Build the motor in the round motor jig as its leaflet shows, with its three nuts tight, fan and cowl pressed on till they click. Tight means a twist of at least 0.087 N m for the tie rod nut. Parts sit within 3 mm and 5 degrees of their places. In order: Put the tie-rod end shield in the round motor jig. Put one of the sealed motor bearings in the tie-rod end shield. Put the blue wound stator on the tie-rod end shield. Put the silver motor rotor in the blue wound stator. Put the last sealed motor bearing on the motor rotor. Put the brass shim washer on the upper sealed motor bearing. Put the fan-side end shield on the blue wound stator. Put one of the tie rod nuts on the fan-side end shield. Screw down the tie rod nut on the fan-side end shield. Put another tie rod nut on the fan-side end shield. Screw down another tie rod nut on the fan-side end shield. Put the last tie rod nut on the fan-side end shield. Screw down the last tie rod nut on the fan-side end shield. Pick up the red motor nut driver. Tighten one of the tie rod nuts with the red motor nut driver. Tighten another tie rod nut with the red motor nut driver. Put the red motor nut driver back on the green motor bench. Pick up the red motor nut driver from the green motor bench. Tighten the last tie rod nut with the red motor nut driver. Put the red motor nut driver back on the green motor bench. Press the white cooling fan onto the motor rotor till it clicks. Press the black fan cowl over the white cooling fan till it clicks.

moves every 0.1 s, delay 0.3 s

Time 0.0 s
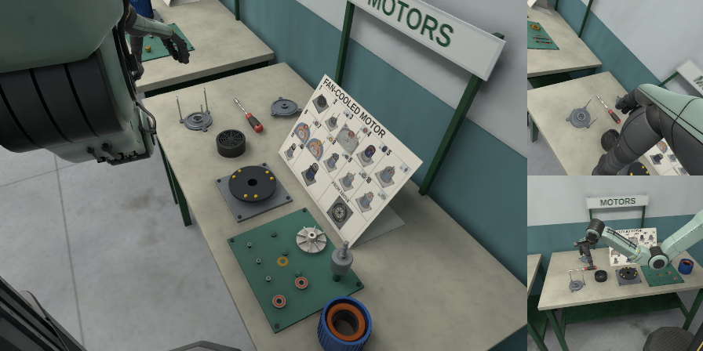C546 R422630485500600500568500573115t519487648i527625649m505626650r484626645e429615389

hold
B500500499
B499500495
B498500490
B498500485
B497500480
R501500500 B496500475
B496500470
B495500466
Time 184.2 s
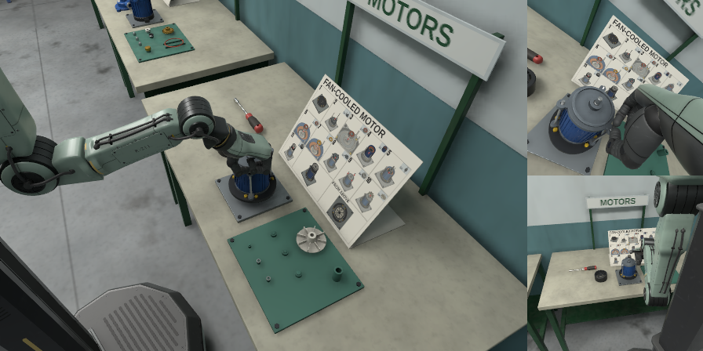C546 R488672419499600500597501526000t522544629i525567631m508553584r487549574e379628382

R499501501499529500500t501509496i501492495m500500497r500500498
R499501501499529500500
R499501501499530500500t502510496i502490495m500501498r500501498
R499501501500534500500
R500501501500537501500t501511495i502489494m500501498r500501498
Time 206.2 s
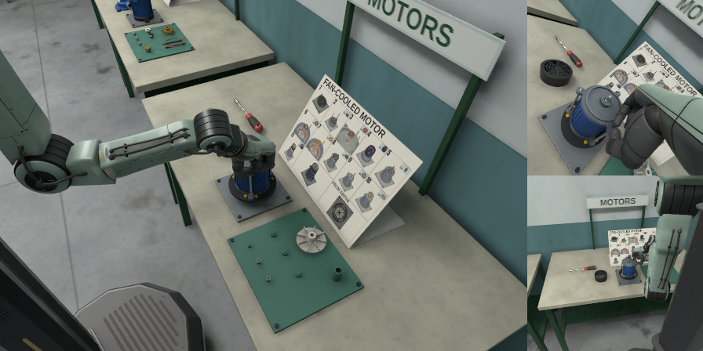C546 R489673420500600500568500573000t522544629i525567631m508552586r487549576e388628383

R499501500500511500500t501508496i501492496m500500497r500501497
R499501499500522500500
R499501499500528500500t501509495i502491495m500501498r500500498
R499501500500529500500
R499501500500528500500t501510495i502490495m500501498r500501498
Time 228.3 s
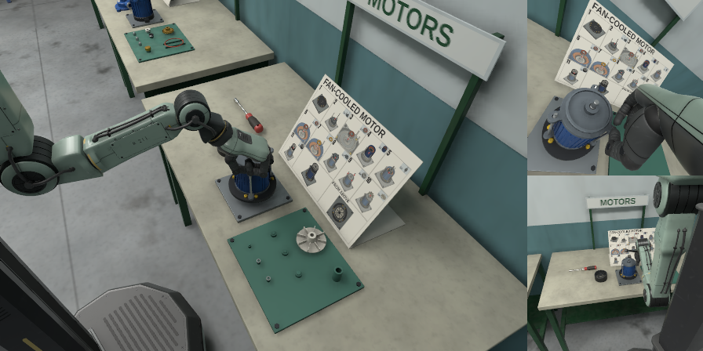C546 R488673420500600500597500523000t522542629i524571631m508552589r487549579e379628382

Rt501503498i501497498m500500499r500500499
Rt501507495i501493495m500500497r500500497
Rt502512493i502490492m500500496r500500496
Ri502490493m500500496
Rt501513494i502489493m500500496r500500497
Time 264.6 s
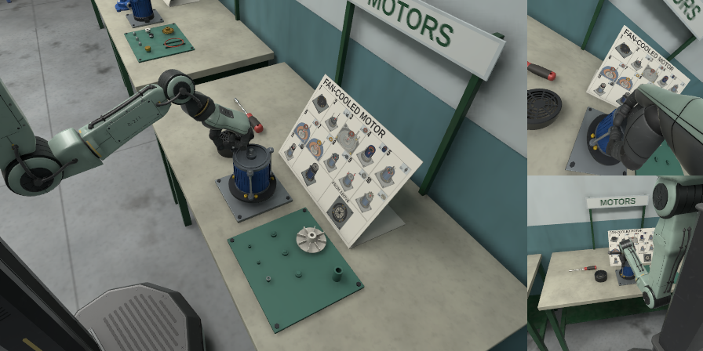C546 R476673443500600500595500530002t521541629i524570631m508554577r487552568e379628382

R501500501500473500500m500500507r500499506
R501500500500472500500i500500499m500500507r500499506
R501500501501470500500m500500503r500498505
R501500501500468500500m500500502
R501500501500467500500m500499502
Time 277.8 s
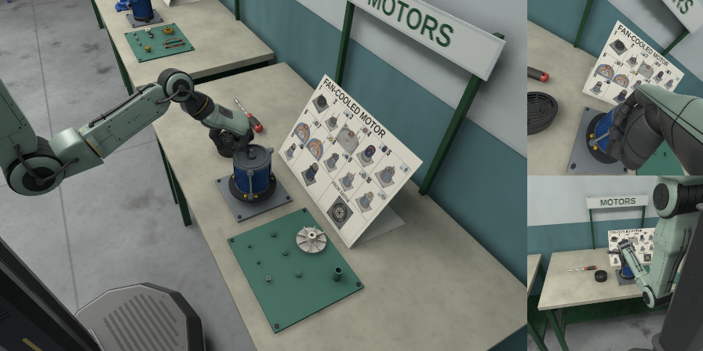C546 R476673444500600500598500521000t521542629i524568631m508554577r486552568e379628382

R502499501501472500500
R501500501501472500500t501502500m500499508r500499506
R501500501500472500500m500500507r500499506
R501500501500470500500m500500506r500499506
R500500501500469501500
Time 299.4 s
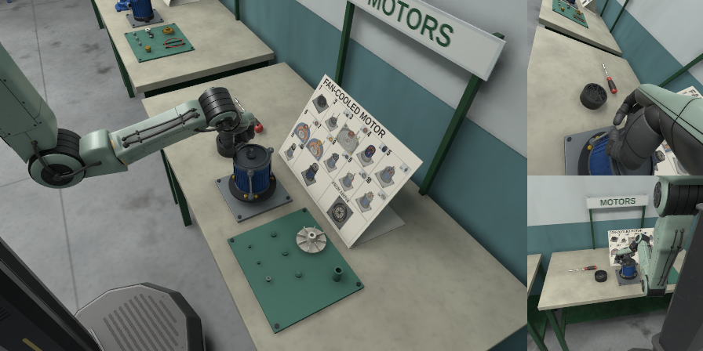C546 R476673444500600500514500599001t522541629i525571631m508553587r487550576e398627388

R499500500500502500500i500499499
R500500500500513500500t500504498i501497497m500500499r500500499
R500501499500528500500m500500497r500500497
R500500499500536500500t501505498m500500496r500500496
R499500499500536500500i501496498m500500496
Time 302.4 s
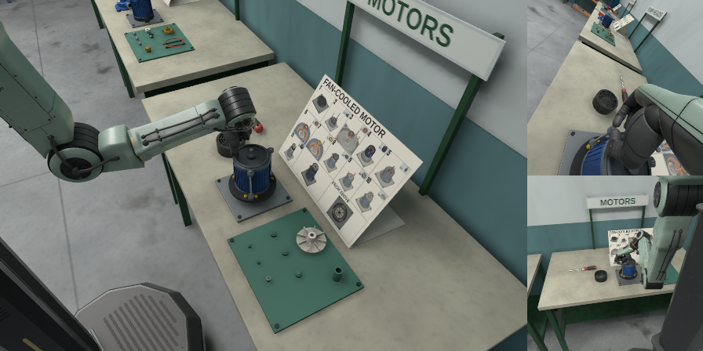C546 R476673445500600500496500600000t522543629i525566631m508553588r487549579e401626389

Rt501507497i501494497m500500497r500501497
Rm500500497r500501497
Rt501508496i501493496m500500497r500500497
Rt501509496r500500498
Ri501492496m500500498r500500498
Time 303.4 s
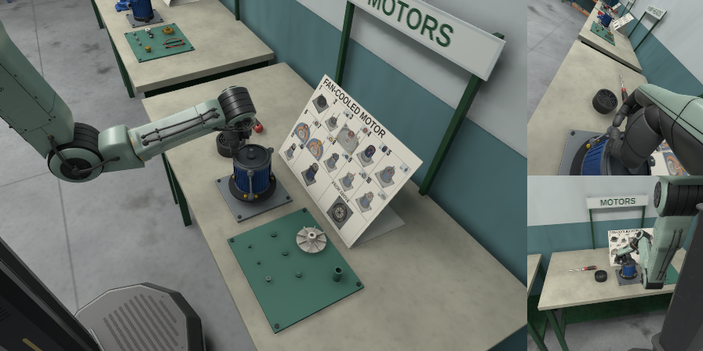C546 R476673444500600500503500600000t523544629i525567631m508553579r487550571e398627388

R499501499500533499500i502489494m500500498r500501499
R499501499500531499500
R499501500500529500500
R499500500500526500500t501509495i502492495
R499500500500516499500t501503499i501497499
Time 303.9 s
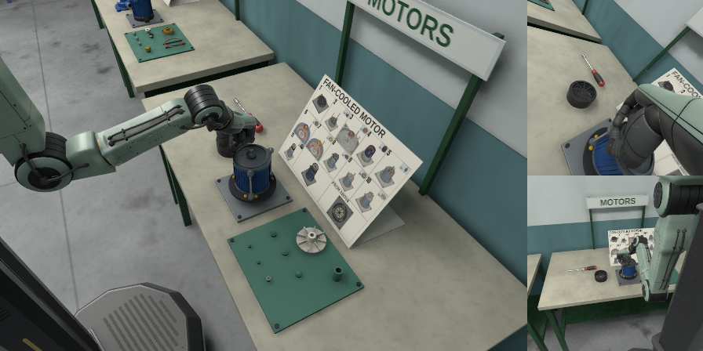C546 R476673444500600500563501577000t522544629i525567631m508554577r487551568e382628384

R500501501500504499500t500499500i500501500m500500501
R500501501500499500500
R500501500500496500500t500499500i499502500
R500500501500486500500t500498500
R501500501500476500500t500497500i499502500
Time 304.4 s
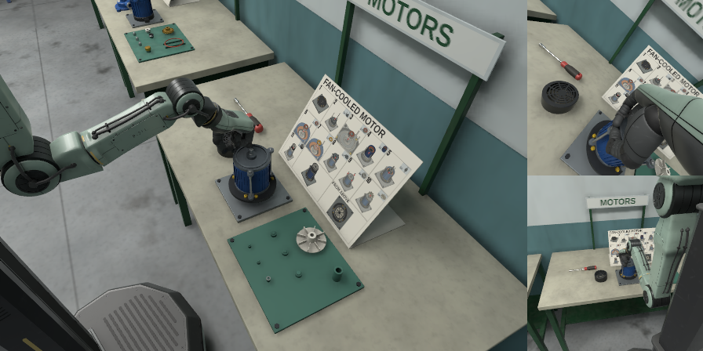C546 R476673443500600500583500556000t522543629i525567631m508554577r487552568e379628382

R501500500500472500500i500503500m500500502r500499502
R501500500500470500500t501500500m500499506r500498506
R501500501500468501500t500501500m500498509r500497508
R501499502500466501500m500499509r500498508
R501499502500463501500i500499499
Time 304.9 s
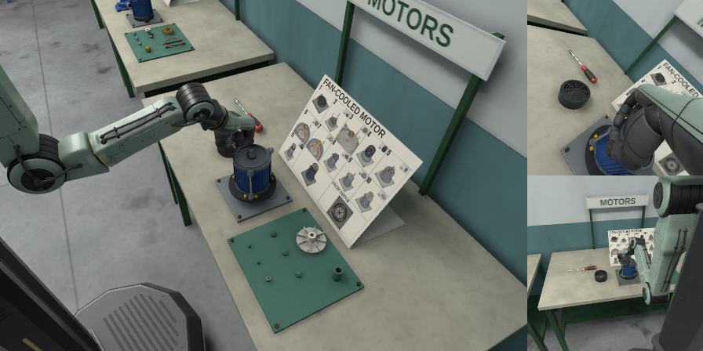C546 R476673444500600499557500582003t522540629i524570631m508554578r487551569e385628385

R500500501500465501500t500503499i500497499m500501504r500500504
R500500500501479501500t500505500i500494500r500500502
R500499500500495501500
Rt500499500i501495500
R499500500500506500500t501501498i501497498
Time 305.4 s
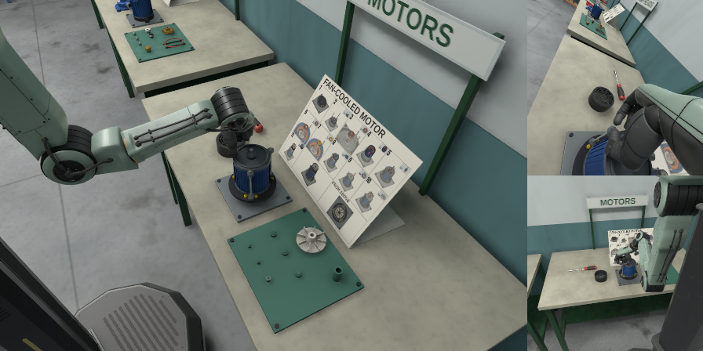C546 R476673445501600500498500600000t522542629i524570631m508553589r487549579e401626389

R500501500500520500500t501503497i501497497m500500498r500500498
R500501498500534501500t501506497i501495497m500499496r500500496
R499500498500537500500t501507498
R499500499500535499500t501508497m500500496r500500496
R499501499500533499500i501494497m500500496r500500497
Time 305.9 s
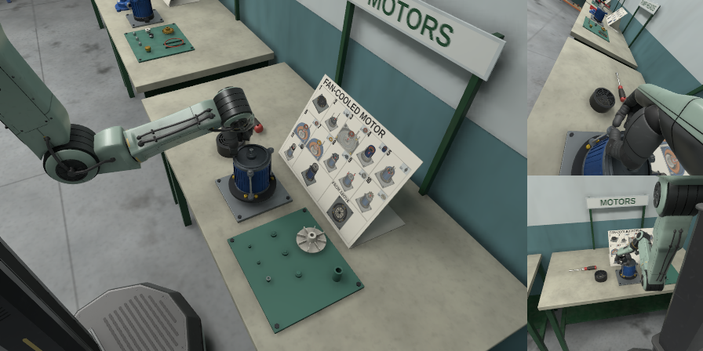C546 R477673444500600500517500599000t522543628i525566630m508553589r487549579e394627387

R499501500500531499500t501508496i501493496r500501497
R499501500500529500500i501492496m500500497r500501497
R499501500500526500500t501507497i501494497r500501499
R499500500500515499500t500502499i500498499m500500501r500499501
Rt500499500i501500500
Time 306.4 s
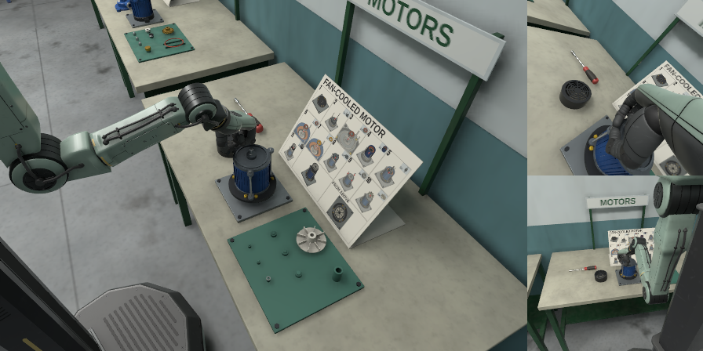C546 R476673443500600500572500570000t522544629i525567631m508552583r487549573e381628383

R499501501500499500500i500501500
R500501501500496500500t500498500i500502500
R500500500500486500500
R501500500500476500500t501497500i500502500
R501500501500472500500t501499500i500503500m500500502r500500502
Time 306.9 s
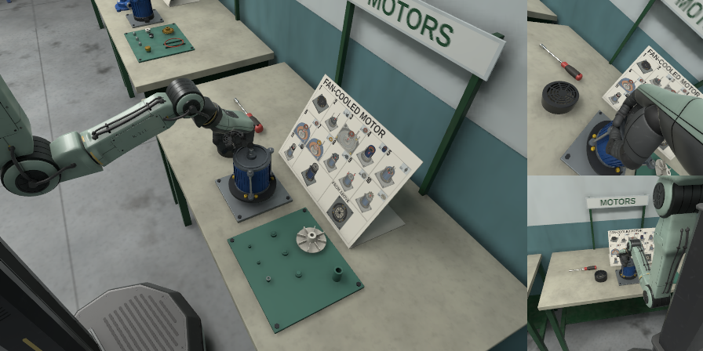C546 R476673444500600500582500557000t522543629i525567631m508552583r487548573e379628382

R501500501500470500500t500501500m500500503r500500503
R501500501500468500500m500500504r500500504
R501499501500466501500m500500504r500500504
R501499501500463501500
R501499501500464501500i500497500m500500502r500500502
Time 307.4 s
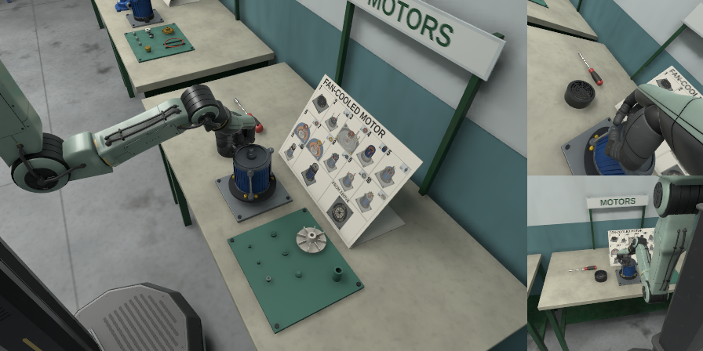C546 R476673444501600500547500588001t523541629i525571631m508552585r487548576e388628385

R501500501500479501500i500494500
hold
Ri501494500
Rt500503499i500498498
Rt501504498i501497497m500500498r500500498
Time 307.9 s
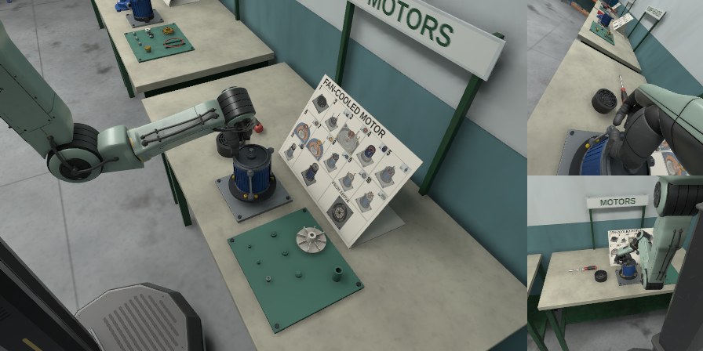C546 R477673445500600500495500600000t522542629i525568631m508552589r487548579e401626389

Rt501505498i501496497m500500497r500500497
Rt501506498i501495498m500500496r500500496
Ri501494497m500500496r500500496
Rt500506498i501493497m500500496r500500497
Rt500507497m500500496r500500497
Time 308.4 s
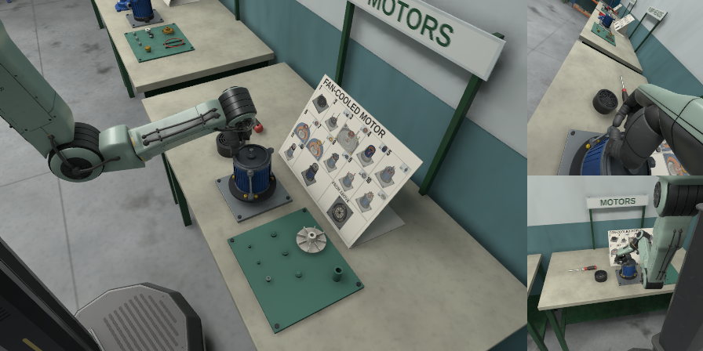C546 R476673445500600500496500600000t523543629i525567631m508552587r487548577e401626389

Rt500506497i501494497m500500496r500501497
Rt500507497i501493496m500500496r500501497
Rt500508496i501492496m500500496r500501497
Rt501509496i502491495m500501497r500501497
Rt501510495i502490495m500501498
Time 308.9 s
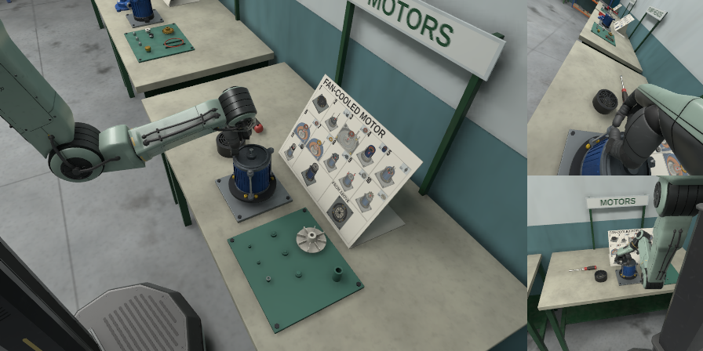C546 R476673445500600500496500600000t523543629i525566631m508552580r487549572e401626389

Rt501511495i502490494m500501499r500501498
R499500500500505500500i501489494r500501499
R499501499500520500500t501512494
R499501499500533500500t501510495i502490495m500501499r500501499
R499501498500537500500
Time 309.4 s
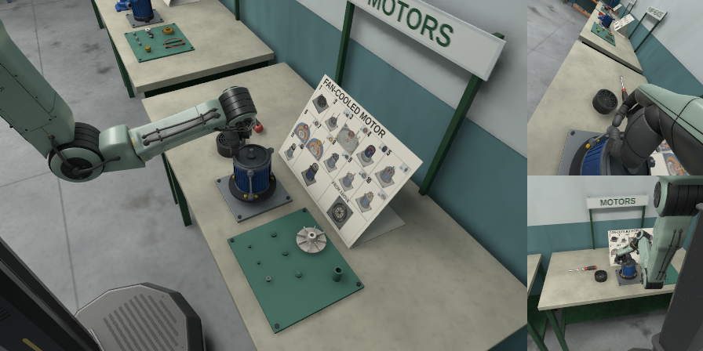C546 R476673444500600500497500600000t523543629i525566631m508553577r487551568e400626389

R499501498500535500500t501511494i502489494
R499501499500533499500t501512494i502488493
R498501499500531499500
R498501499500529500500
R498501500500526500500t501509495i500491495
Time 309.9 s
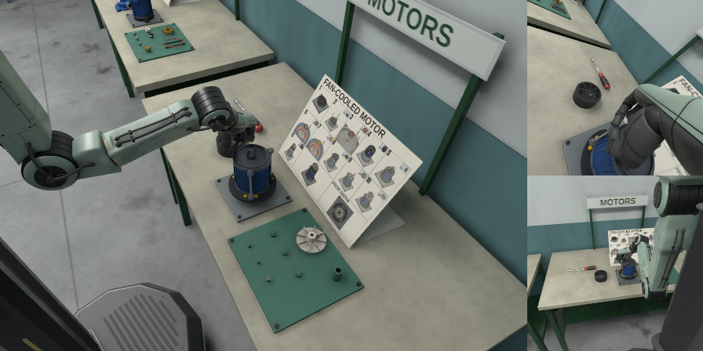C546 R476673444499600500554501584000t522544629i525566632m508554576r487552567e384628384

R499500501500516499500t500503498i499497498
R499500501500506499500t500499500i499500500
Ri500501500
Rt501498500i500502500
Rt500498500
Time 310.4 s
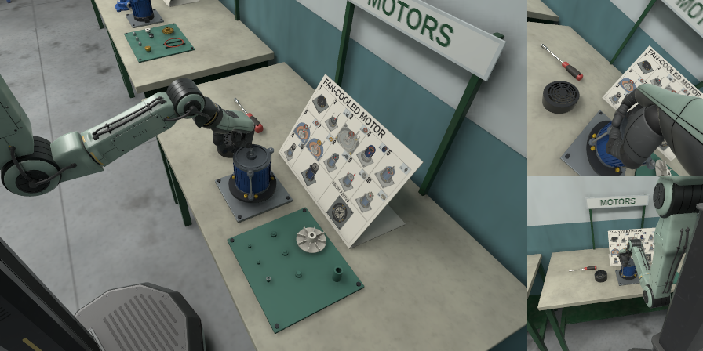C546 R476673443500600500584500555000t522544629i526567632m508554576r487552567e379628382

Rt500497500i499504500m500499504r500498504
Rt500499500i499503499m500499507r500497507
Rt500501500i499502499m500500507r500498509
Rm500500507r500499507
Ri499500500m500499506r500500505
Rm500499505r500500503
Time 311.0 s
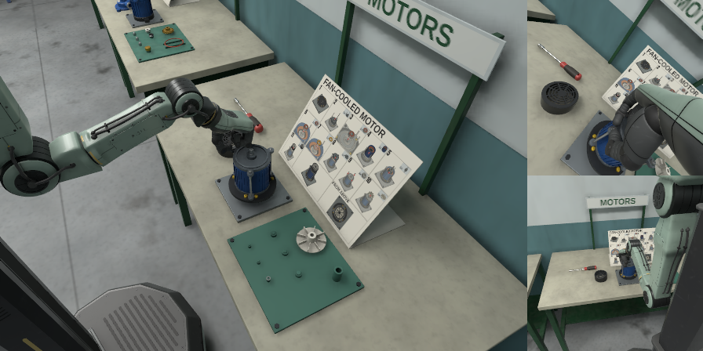C546 R476673444500600500584500554002t522541629i525571631m508553581r487549572e379628382

Rm499499504r500500502
hold
hold
R500501500500499500500
R500501500500496500500
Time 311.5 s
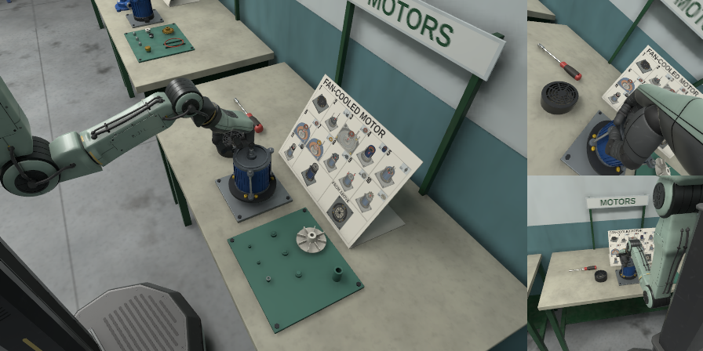C546 R476673444500600500584500554000t522542629i524571631m508552590r487549579e379628382

R500500500500487500500
R501500500500477501500
R501500501500473501500
R501499501500470500500
R500500501500468500500
R501500501500466500500
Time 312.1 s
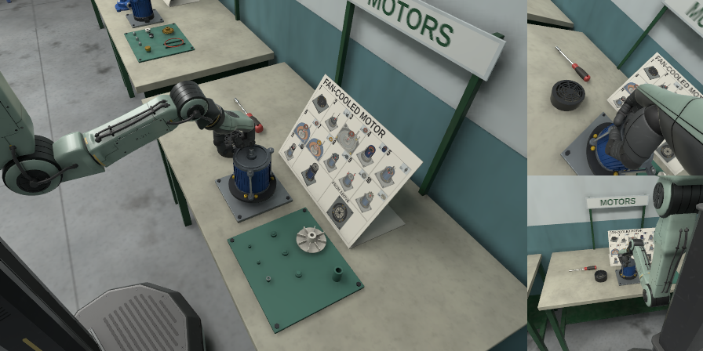C546 R476673444500600500568500573000t522542629i524571631m507552590r487549579e383628384

R501500501500463501500
R501499501500463501500t500501500i500498500
R501499501500476501500t500505500i501495500
Ri501495500
R498500500500501501500t500501500i501494500
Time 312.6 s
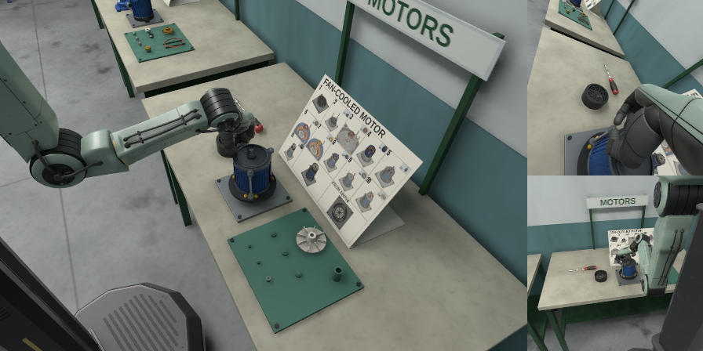C546 R476673444501600500510500600000t522542629i524571631m507552590r487549579e399626388

R498500500500505500500t500501498i500498498
R499501500500517500500t501503497i501496497m500500498r500500498
R500502499500532501500t501505497m501500497r500500497
R499500499500537500500t501507498i501495498m501500496r500500496
R499500499500535499500t501508497i501494497m500500496r500500496
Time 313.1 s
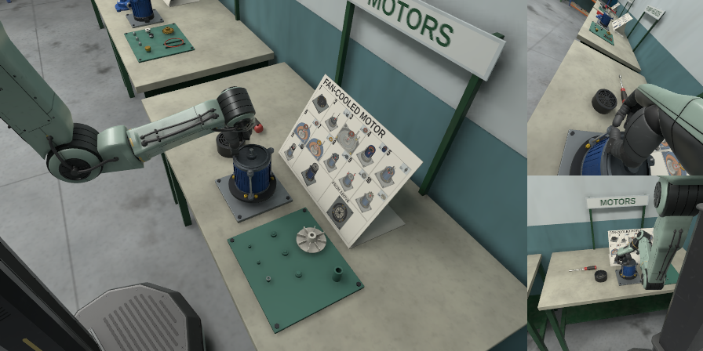C546 R476673444500600500502500600000t522544629i525567631m507552590r487549579e398627388

R499500499500533499500m500500496
R499501500500532500500t501508496i501492496m500500496r500501497
R499501500500530500500
R499500500500527499500t501507497i501493497m500500498
R499500500500517499500t501503499i501497499m500500501r500499500
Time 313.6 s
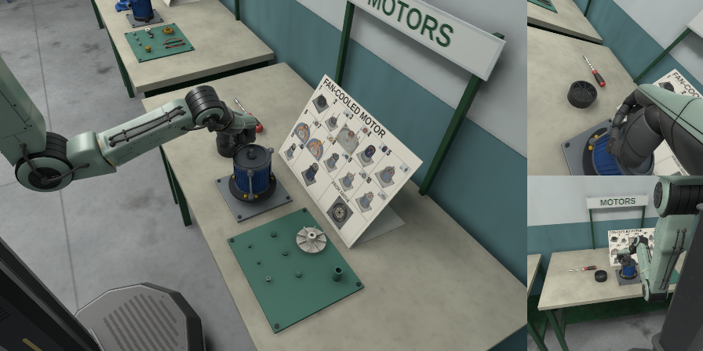C546 R476673443500600500562500579000t522544629i525567631m508552584r487549574e383628384

Rt500499500i501500500r500499501
R500501501500499500500i500501500m500500502
R500501501500496500500i500502500r500500501
R500500501500488500500t500498500
R500500501500478500500t501497500i500503500
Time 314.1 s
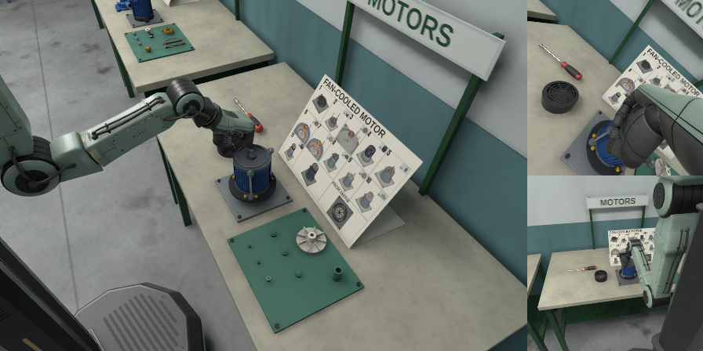C546 R476673443500600500583500556000t522544629i525567631m508552583r487549573e379628382

R501500500500472500500t500498500
R501500500500469500500i499502500m500500503r500500503
R501500501500468500500t500501499i499500499m500500504r500499505
R501499502500466500500m500500505
R501499502500463501500t500501500r500500503
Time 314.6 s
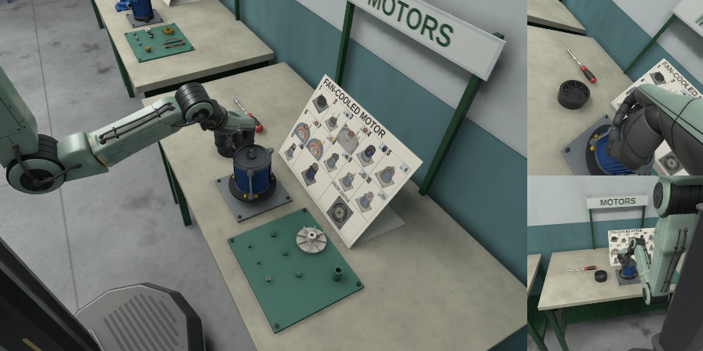C546 R476673444500600500558500581001t522541629i525571631m508552583r487549574e385628384

R501500501500464501500t500502500i500498500m500500502r500500502
R501500500500478501500t500505500i500495500
hold
R498500500500501501500t500499500i501495500
R499500500500506501500t500501499i500498499
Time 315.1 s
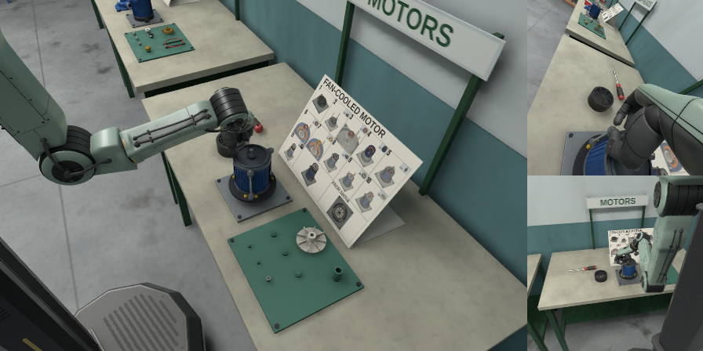C546 R476673444501600500498500600000t522543629i524570631m508552589r487548579e401626389

R499500500499519500500t501503498i501497498m500500498r500501498
R500501499499532500500t501506497i501496497m500500497r500500497
R499500498500536500500t501507497i501495497m500500496r500500496
R499500498500535499500m500500496r500500496
R499500499500533499500t501507497i501493497m500500496
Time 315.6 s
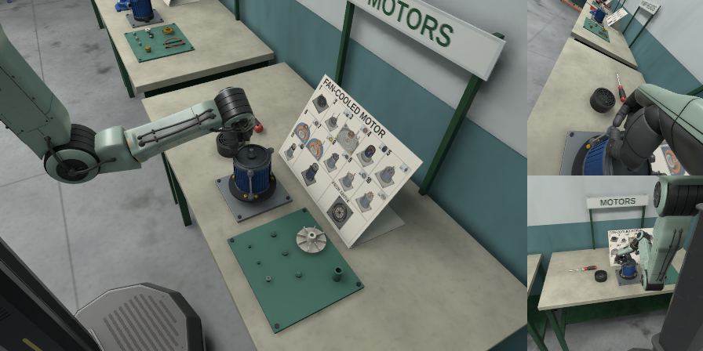C546 R476673444500600499516501599000t522543629i525567631m508552588r487549579e394627387

R499500499500531499500t501508496m500500497r500501497
R499500500500530499500i501492496m500501497r500501497
R499500500500527499500
R499500500501516499500t502509495i502491495m500501497r500501498
hold
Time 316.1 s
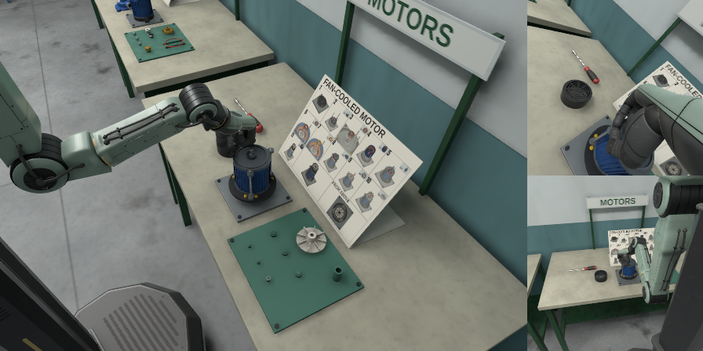C546 R476673443499600500571501570000t522544629i524567631m508552582r487549573e381628383

R500500501500501500500t502511495i502490495m500500498r500501498
hold
Rt501512494i502489494m500500498r500501498
Rt501509495i502492495
R499500501500499500500t500503498i500497498m500501500r500500501
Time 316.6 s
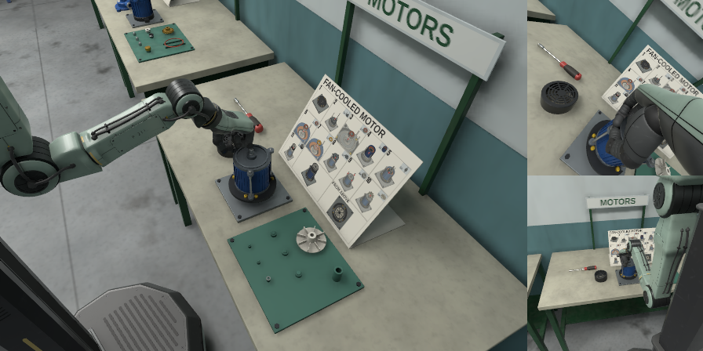C546 R476673443500600500584500554000t523544629i525567631m508553579r487551570e379628382

R499501502500498500500t500499500i500501500m500500501
R499501501499498500500
R499500501499496500500t501498500
R500500501500486500500i500502500
R501500500500477500500t500497500i500502500
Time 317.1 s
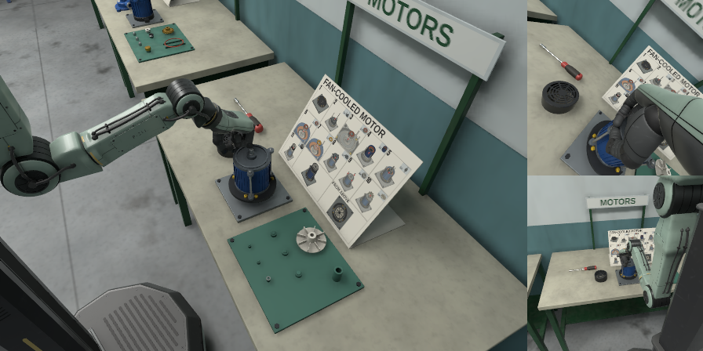C546 R476673443500600500583500556000t522544629i525568631m508553578r487551570e379628382

R502500500500472500500t500499500i500502500m500500501
R502500501500469501500i499502500m500499506r500498504
R501500501500467501500m500500507r500499506
R500499502501466501500m500500507r500498507
R500499502501463501500t499501500m500500503r500499505
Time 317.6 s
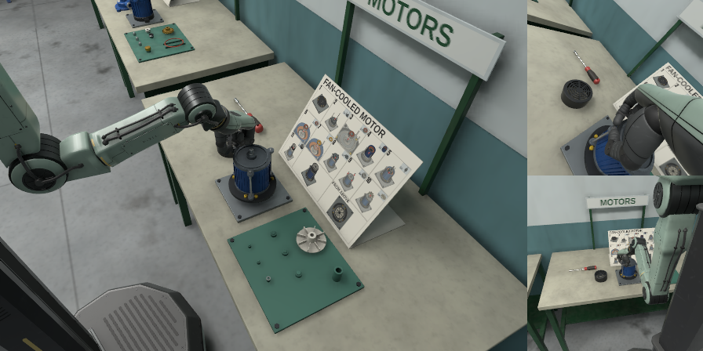C546 R476673444500600499552501586001t523541629i525570631m508553580r487550571e385628385

R501499501500465501500t499503499i500497499m499500505r500499504
R501500500500480501500t500505499i501494499
R500500500t500505500
R499500500500501500500t500499500i501495500
R499500500500507500500t500501499i500498499
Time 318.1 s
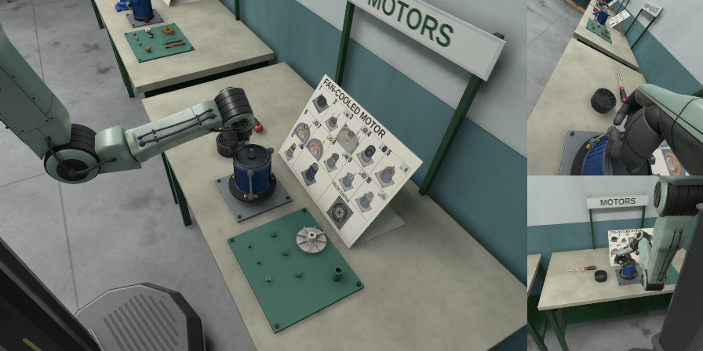C546 R477673444500600500496500600000t522543629i524569631m508553589r487548580e401626389

R499501500499521500500t501503498i501497498m500500497r500500498
R499501499499533500500t501506497i501495497m500499496r500500496
R499500498500536500500
R499500499500535500500t501507497m500500496r500500496
R499500499500533499500t501507497i501494497m501500496
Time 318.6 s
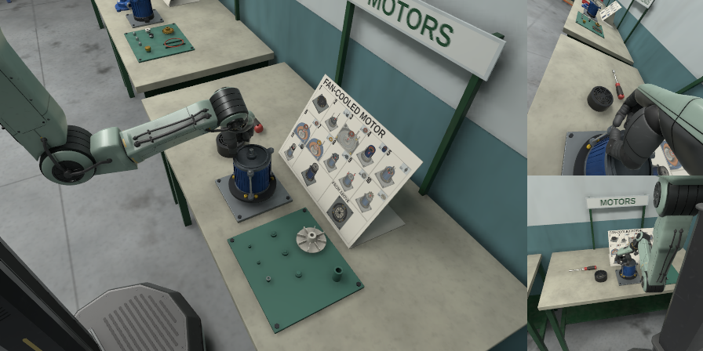C546 R476673444500600499524501597000t522543629i525567631m508553587r487548578e393627387

R498500499500531499500t501508496i501493496r500501497
R498500499500530499500m500500497r500501497
R499500500500526499500t501506497i501494497r500500499
R499500500500514499500t500502499i500498499m500500501r500499501
Rt500499500i500501500r500499502
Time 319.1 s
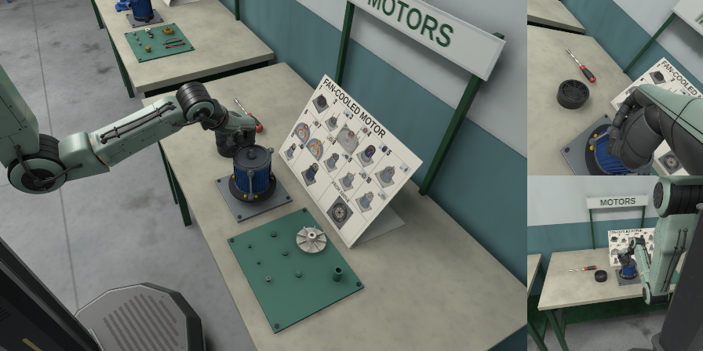C546 R476673443499600500576501565000t522544629i525567631m508552582r487549573e380628383

R499500501500499500500
R500500501500495500500t500498500i500501500
R501500500500485500500t500498500i500502500
R501500500500476500500i500503500m500500503r500500502
R501500500500472500500m500500505r500500504
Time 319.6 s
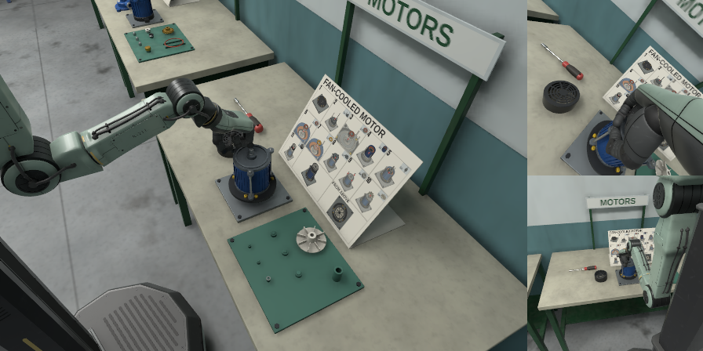C546 R476673444500600500581500558000t522543629i525568631m508552583r487548574e379628382

R501500501500470501500r500500504
R501500501500467501500m499500503r500500503
R501499501500465501500r500500502
R500499501500463501500t500501500m500500501
R500500502501466501500t501503500i500497500m500501501
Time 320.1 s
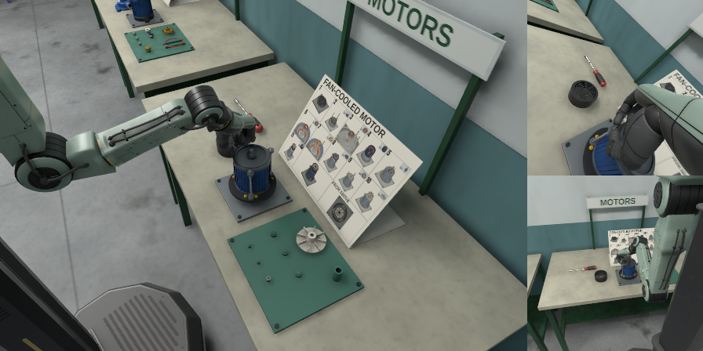C546 R476673444500600499539501592001t522541629i525571631m508552588r487548578e389628386

R500500501501481501500t500505500i500494500
R500500500500496501500t500505500
R499500500499502501500t500499499i501494499
R499500500499508500500t501502498i501497497
R500501500500522500500t501503497i501496496m500500498r500501498
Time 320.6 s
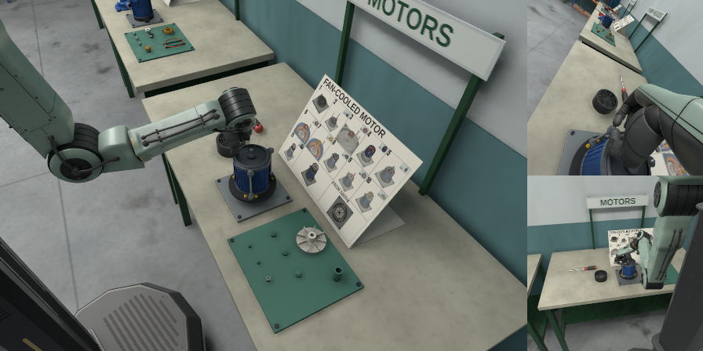C546 R476673444500600500496500600000t522544629i524567632m508553589r487548579e401626389

R500501498500534500500t501507498i501495497m500500496r500500497
R499500498500537500500r500500496
R499500498500535499500t501508497m500500496r500500496
R499500499500533499500i501493496m500500496
R499501500500531499500t501508496i501492496m500500496r500501497
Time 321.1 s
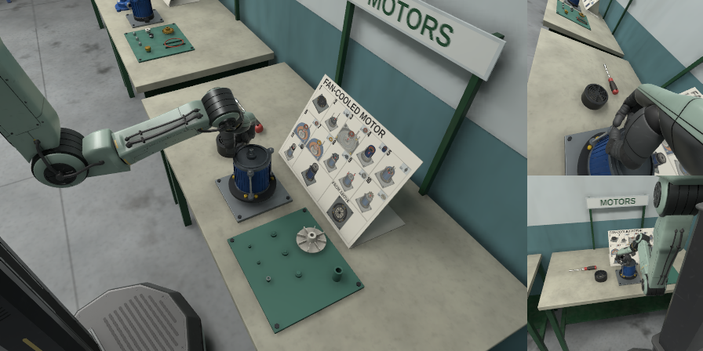C546 R476673444499600500539501592000t522544629i525567631m508553586r487548577e390628386

R499500500500529499500
R499500500500525500500t501509495i501491495m500500497r500501497
R499500500500514500500
R499500500500505499500t501510495i502490495m500501498r500501498
hold
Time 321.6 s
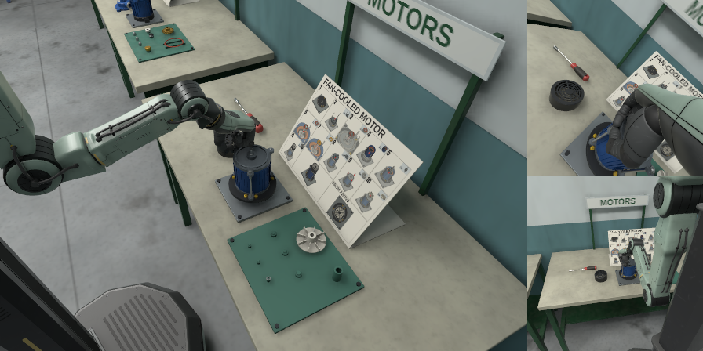C546 R476673443499600500582501558000t522544629i524567631m508553581r487550572e380628382

Rt501511494i502489494m500501498r500501498
Rm500500498r500501498
Rm500500498r500501498
Rt501512493i502488493m500500498
hold
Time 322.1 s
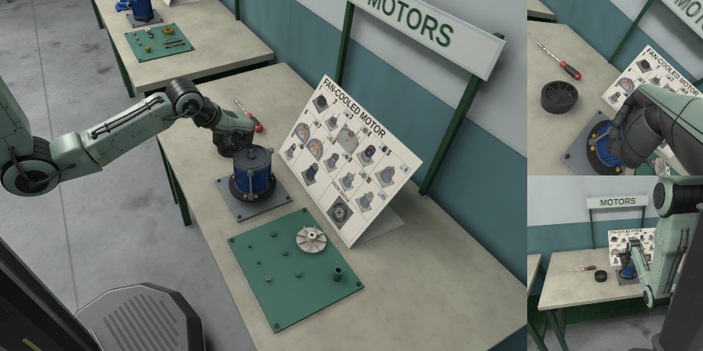C546 R476673443500600500584500554000t522544629i524567632m508554578r486551569e379628382

Rr500500499
hold
Rt501510495i502490495
R500500501500499500500t501504498i501496498
R499501501500498500500t500499500i500501500r500500501
R499501501500498500500
R500501501500496501500t500498500
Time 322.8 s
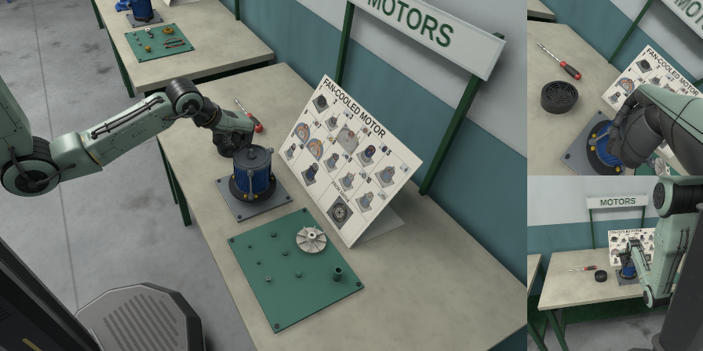C546 R476673443500600500584500555000t522544629i524567632m508554576r487552567e379628382

R501500500500488500500i500501500
R501499500500478500500t500497500i499503500
R501499501500472500500
R501500501500469500500t500499500i499503500m500499502r500499502
R500500501500468501500i500501499m500499507r500498506
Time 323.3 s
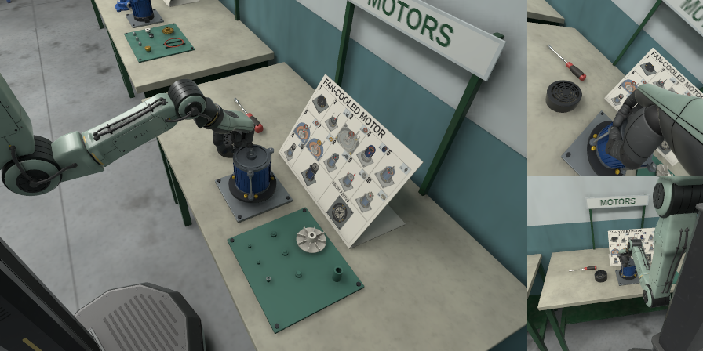C546 R476673444500600500575500566000t522542629i524568632m508554576r486552568e381628383

R501499501500466501500t500501499m500498509r500499506
R501500501500463500500m500499509r500499507
R501500501500464501500t500503500i500498500m500500508r500499507
R501499501500478501500t500505500i501495500
hold
